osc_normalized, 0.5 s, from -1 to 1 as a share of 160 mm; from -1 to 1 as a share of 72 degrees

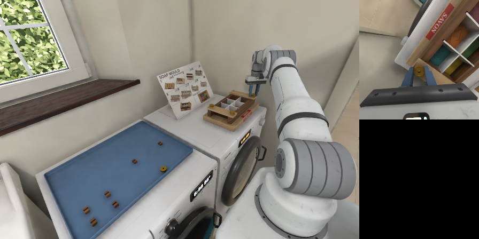R 440 -648 959, -1 1 -100, 73 68 0, 26. Base. Camera 78 351 1424, 61 -57 -54, -71 -70 -7

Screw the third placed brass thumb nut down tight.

[0.000, 0.000, 0.000, 0.003, -0.001, 0.025, 0.25, 0.000, 0.000, 0.000]
